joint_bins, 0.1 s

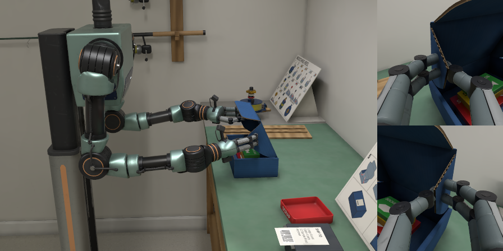R joints -12 -1 107 91 -29 -14, 554 -121 145, 88 47 10, 44 -86 26, 0, tips 0 -7 146, 12 13 146, -12 8 145. L joints -13 -6 113 65 -30 10, 554 112 152, 90 -43 0, -42 -88 -21, 0, tips 0 9 146, 12 -9 147, -12 -5 145. Torso joints 754. Base. Camera 319 -1524 664, 1 95 -31, 100 -2 -2

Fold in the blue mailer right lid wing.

127 128 117 162 123 87 0 128 129 127 128 128 128 128 127 128 124 127 122 158 131 89 0 128 127 128 128 128 128 128 127 128 128 128 128 128
